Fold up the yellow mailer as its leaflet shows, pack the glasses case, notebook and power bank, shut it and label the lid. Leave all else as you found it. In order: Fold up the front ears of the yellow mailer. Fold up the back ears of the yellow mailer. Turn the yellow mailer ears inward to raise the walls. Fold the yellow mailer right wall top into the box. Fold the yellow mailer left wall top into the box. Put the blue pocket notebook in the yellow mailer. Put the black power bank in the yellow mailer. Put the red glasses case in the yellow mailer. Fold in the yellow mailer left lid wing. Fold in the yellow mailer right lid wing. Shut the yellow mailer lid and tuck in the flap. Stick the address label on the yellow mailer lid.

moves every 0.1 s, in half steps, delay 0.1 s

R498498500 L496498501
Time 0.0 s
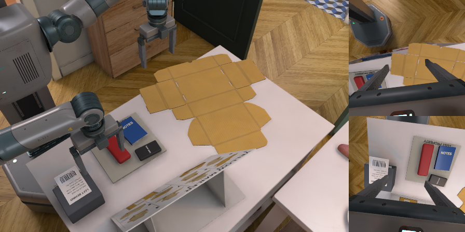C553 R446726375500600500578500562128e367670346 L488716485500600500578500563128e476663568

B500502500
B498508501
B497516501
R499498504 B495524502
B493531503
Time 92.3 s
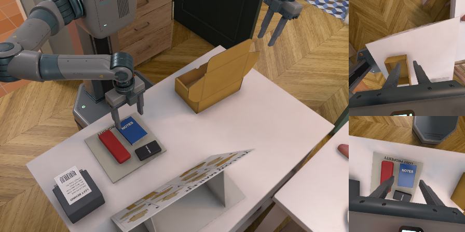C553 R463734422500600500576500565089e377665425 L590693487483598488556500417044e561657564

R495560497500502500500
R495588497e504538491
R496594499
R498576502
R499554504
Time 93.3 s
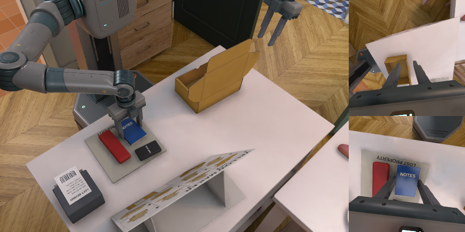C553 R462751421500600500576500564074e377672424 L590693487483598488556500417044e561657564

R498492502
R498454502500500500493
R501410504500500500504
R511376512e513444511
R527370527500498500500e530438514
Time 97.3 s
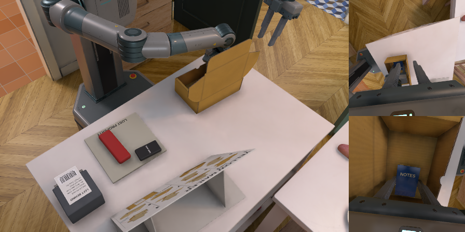C553 R549753484500600500443500582077e467678462 L590693487483598488556500417044e561656565

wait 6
R496496499
hold
hold
R496498499
hold
hold
R496452501
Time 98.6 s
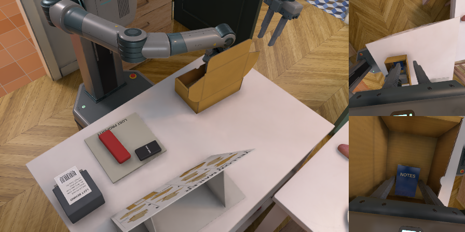C553 R549753484500600500443500582085e466678462 L590693487483598488556500417044e561656565

R496404501
R496364501e495430515
R491354498e494426518
R465370483e472432492
R436396463e446444461
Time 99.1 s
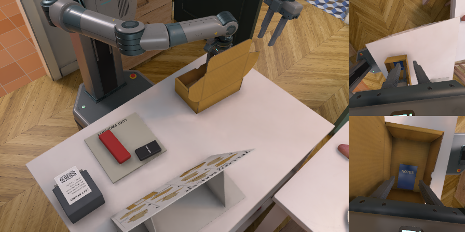C553 R548736483500600500443500582085e465669463 L590693487483598488556500417044e561656565

R404436440500494500500e418464426
R385468427500484500515e397482408
R373492420502466500500e390500402
R369500419500452502500e384510405
R367504419500440502500e379516410
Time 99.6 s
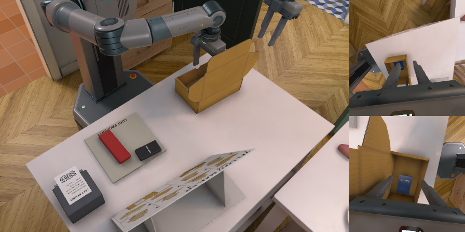C553 R532724473501600500438501578100e450661450 L590693487483598488556500417044e561656564

R367506419500436502500e377518419
R367506417500434502500
R368506415500434502500
R375508407500434502500
R387510398500434502500e382532451
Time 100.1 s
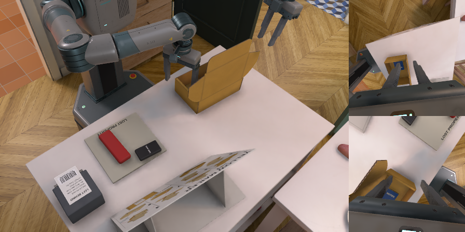C553 R507725457501600500411501546100e425664434 L590693487483598488556500417044e561657564

R409514385500434502500e403532462
R430516370500434500500e424530472
R444520361500434500500
R453522357500434500500
R455522356498434500500
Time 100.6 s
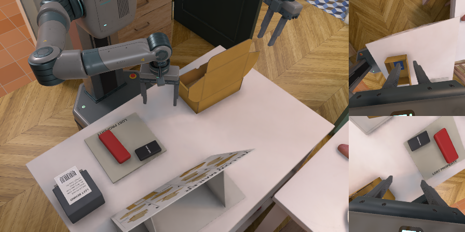C553 R490727434500600501400500503100e405670426 L590693487483598488556500417044e561656564

R455520356498434500500
R455522354498434500500e478526493
R459520362498436500500e491518496
R469514398498454498500
R483508442498472498500
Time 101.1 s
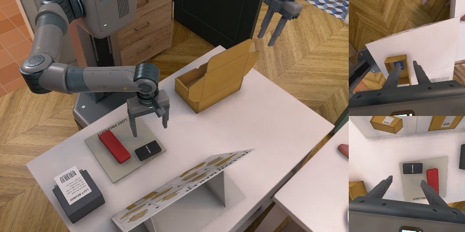C553 R480732404500600501410500457100e398676424 L590693487483598488556500417044e561657565

hold
hold
hold
hold
R502528500498498500500
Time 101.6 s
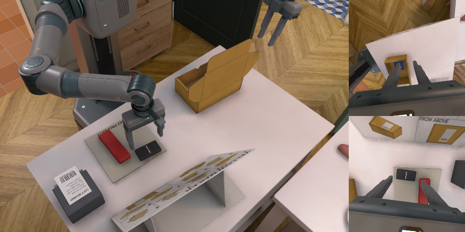C553 R479733399500600500414500450100e398676424 L590693487483598488556500417044e561656564

R504560499500494500500
R504588499
R502594500500496500500
R500578502
R498554502
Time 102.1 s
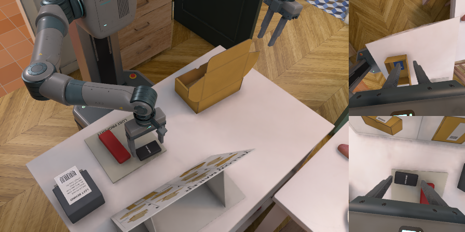C553 R480747398500600500415500447100e398683423 L590693487483598488556500417044e561657564

hold
R498532502502500498484
hold
hold
hold
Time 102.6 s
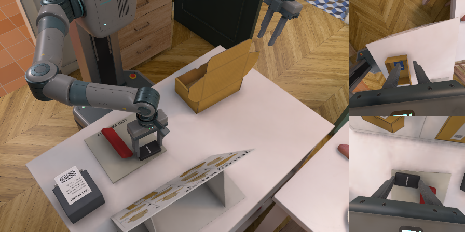C553 R480748399499600499415499447084e399684423 L590693488483598488556500417044e561657564

R495516497
R495478497e504484501
R496436499e507464503
R499396513e510444506
R506370536500504500500e515434511
